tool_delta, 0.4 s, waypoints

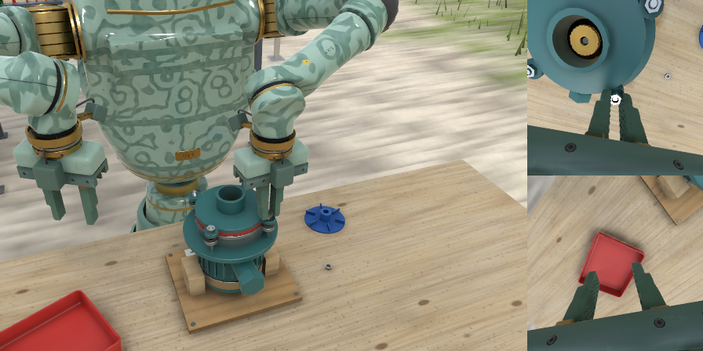R -269 478 554, -1 100 1, 99 1 -15, 42. L 28 516 622, 0 100 -1, 88 0 47, 12. Base. Camera 720, 2 58 81, 100 -4 0

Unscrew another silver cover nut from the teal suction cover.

R500500500 L500501499500499398488 B500500500
